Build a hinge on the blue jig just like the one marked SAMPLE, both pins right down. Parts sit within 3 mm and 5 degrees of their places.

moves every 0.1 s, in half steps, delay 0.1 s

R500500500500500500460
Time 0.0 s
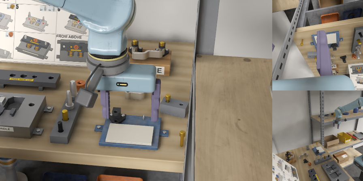C533 R493615411500600500401500510072e419536393

R499504510500506500460
R498508524500516500461
R495518549500532500500
R494526576500550500500
R494532593500560500500
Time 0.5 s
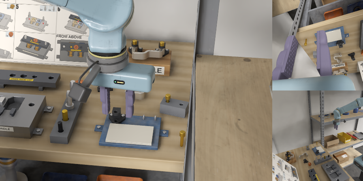C533 R492618418500600500404500528030e420536395

R495534600500564500500
R492536603500568500500
R491538605500570500500
R494536605501570499500
R494538607503572500500
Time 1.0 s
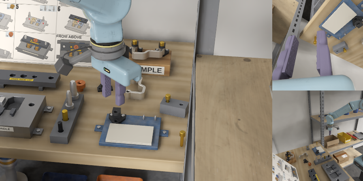C533 R491628449500600499443501582030e429542410

R492536606501570501500
R491536605500570500500
R491536605500570500500
R492538606500572500500
R494538605500570500500
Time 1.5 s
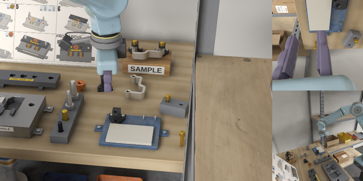C533 R489637475500600500499500600030e433549426

R492538606500570500500e509552578
R492536606500570500500
R492538606500570500500
R492538606500570500500
R492536603500570500500
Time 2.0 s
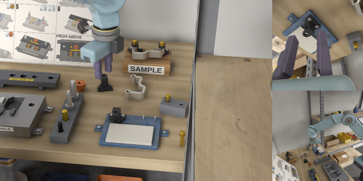C533 R487647504500600499561501579030e434564449

R492538600500568500500
R494540599501568499500
R495544583501560499500
R498546558501544501500
R501548535501530501500
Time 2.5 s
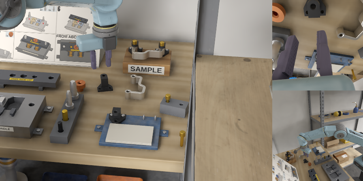C533 R485658529500600499595501531030e433587468

R503540520501520499500
R500526511501514499500
hold
R501502499
R501500499
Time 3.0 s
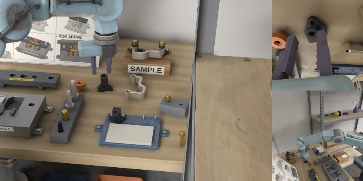C533 R485666533500600499598500517030e434597473

hold
R503502494
R507504484
R507510482500498500500
R504520487
R499526493
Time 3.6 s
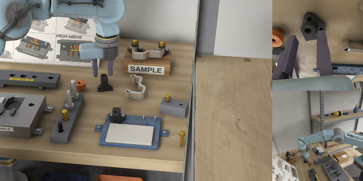C533 R486667531500600499598500518030e435595472

R500528494
R500518497500500500470
hold
hold
R500500500
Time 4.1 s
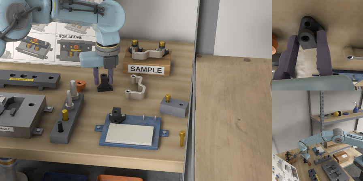C533 R486672530500600499598501518024e435596472

hold
hold
R500496500
R500490500
R500480500
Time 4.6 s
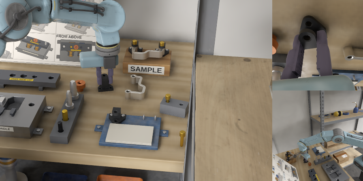C533 R486672530500600499598501518020e435596472

R500468500
R504450493500482500500
R510436482501450499500
R517442469501426499500
R521468462500416500500
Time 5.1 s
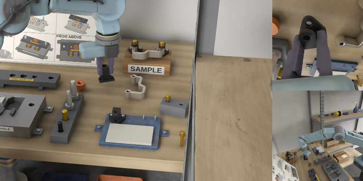C533 R487661528500600500594500535020e435590469

R527490456500414500500
R529498449500412500500
R530498448500412500500
R530500448500410500500e538474454
R531500446500410500500
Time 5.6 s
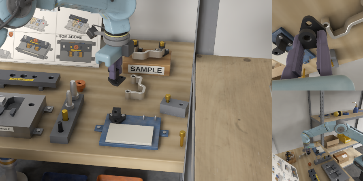C533 R494657516500600500539500592020e442580459

R530498448500410500500
R529500449500412500500
R530498448500410500500
R531498446500410500500
R530500448500412500500
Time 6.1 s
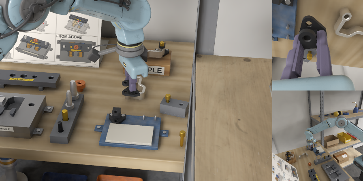C533 R502657501499600500457500590020e451575446

R530500448500412500500
R530498448501412499500
R526506452500418500500
R520516463500436500500
R514526477500458500500
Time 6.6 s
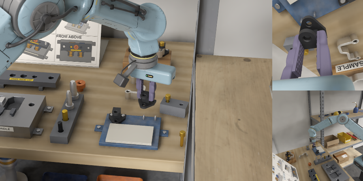C533 R510658487499600499405500531020e459573434

R507530487
R501526496500496500500
hold
hold
hold
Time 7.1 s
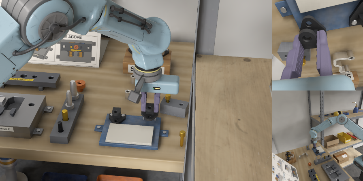C533 R512664484499600499401499512020e463575432

R500504503
R500508503499500499500
R499510504
R497510506500498497500
R499512504
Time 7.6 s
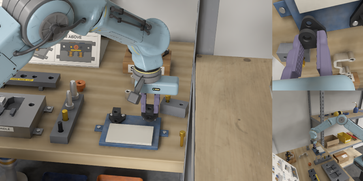C533 R512665485500600498401500512020e463576433

R501512501
R500512500
R500512500
R500512500
R500510500
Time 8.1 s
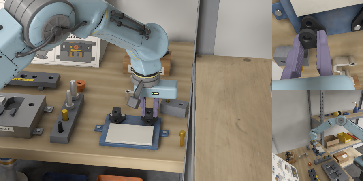C533 R512669485501600499401501511020e463577434

R500506500
hold
hold
R500500500
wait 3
R500500500500500500510
R500500500500500500508
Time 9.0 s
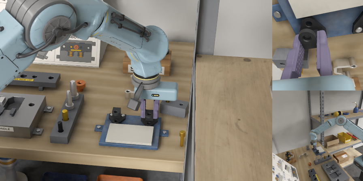C533 R512670485501600499401501511020e464578434

hold
hold
R500498500
R500492500
R499480501
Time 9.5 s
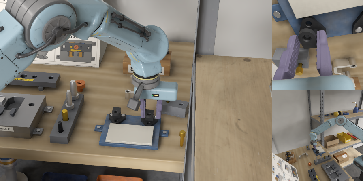C533 R512670485501600499401501511028e464578434

R497466500
R496460510500488500500
R496468535500458500500
R495484555500432500500
R495496558500418500500
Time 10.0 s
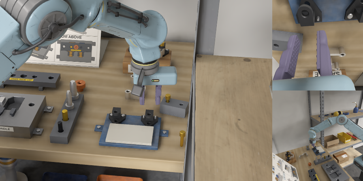C533 R511662490501600499400501490028e462576434

R495500552500414500493
R495502552500412503500
R494504554500410503500
R495504552500412500500
R497506548501418499500
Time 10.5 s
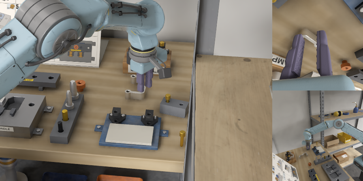C533 R510662505500600499439499420021e464586441

R497514540501430501500
R497522528501450501500
R498530516500474500500
R500526506
R500516500
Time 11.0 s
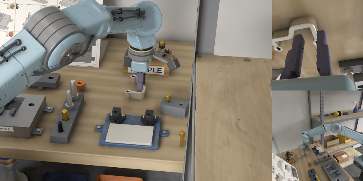C533 R509667513500600499482499402021e465595447

hold
hold
hold
R491508503
R484516504
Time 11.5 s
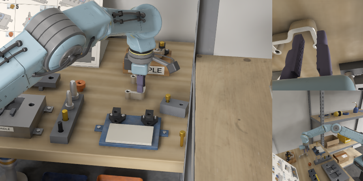C533 R509668513500600499482499402021e465596448

R484522504
R491524503
R494526503
R497522503500500500479
R499512501
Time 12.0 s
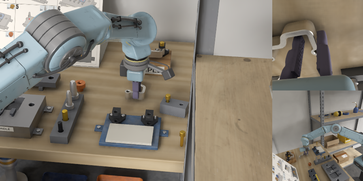C533 R506675514500600499482499402021e465597448

hold
hold
hold
hold
hold
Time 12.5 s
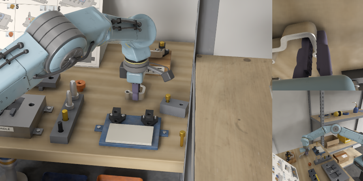C533 R506675514500600499482499402008e466598449

hold
hold
R500492500
R500482500
R500466500
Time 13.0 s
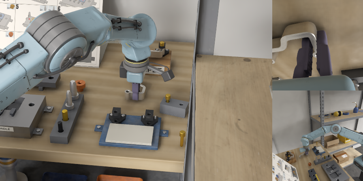C533 R506675514500600499482499402007e466598449

R499452499501502499500
R494430489501516499500
R490418473500534500500
R482440448500558500500
R476474428500576500500
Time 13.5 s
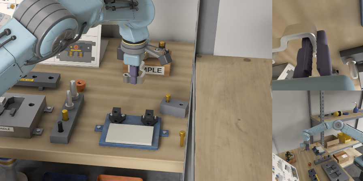C533 R503658508501600499458499409007e461583443

R472492412500588500500e471416447
R468498405501592501500
R465498402500592500500
R467498404500590500500
R471506414500588500500
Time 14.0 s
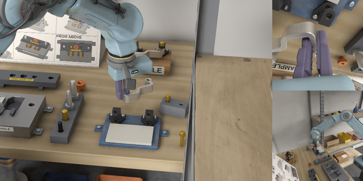C533 R496657485500600499407500463007e454566431

R475516423500582500500
R482532450500550500500
R490546473499518499500
R497550489497504500500
R499540496
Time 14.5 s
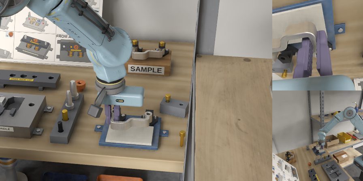C533 R491665470500600499401500511007e449559426

R500520500
R500506500
hold
hold
R499502504501500499500
R500506508
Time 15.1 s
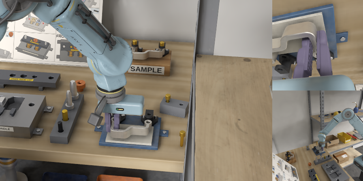C533 R491670470500600499401500511007e451561428

R500510511
R500510511
R501504513
R503502517
R503502520
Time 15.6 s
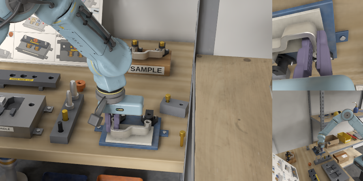C533 R491671473500600500401500511007e452563430

R503502520
R503502520
R501502518
hold
hold
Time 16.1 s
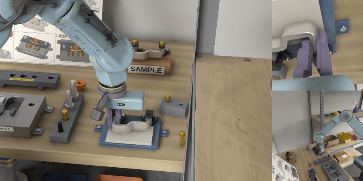C533 R491671478500600499401500512007e452565433

hold
R500498500
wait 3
R500500500500500500510
hold
hold
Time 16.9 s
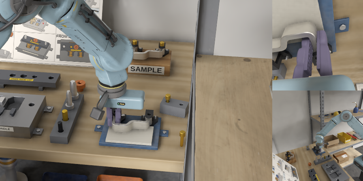C533 R491671478500600500401500511010e452565433

hold
R500498500
R500490500
R500476500
R499454501
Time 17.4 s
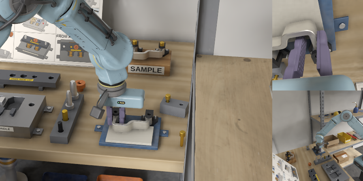C533 R491670478500600499401500511018e452564433

R506446500501514499506
R528460492501548499500
R548480489501576499500
R555494488501586499500
R554498489501586499500
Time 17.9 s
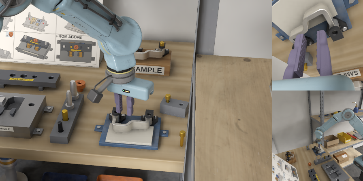C533 R498660477502600500413501550018e448561432

R555498488500586497500
R552498488500588497500
R552498488500588497500
R552498488501588496500
R554500486501588496500
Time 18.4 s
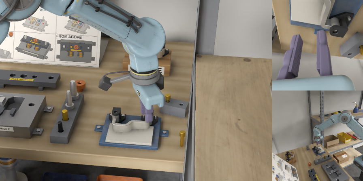C533 R514659473505600498486502599024e450568439

R552500488500586497500
R554500486500588497500
R551502489500584497500
R547504488500578497500
R542508489500566497500
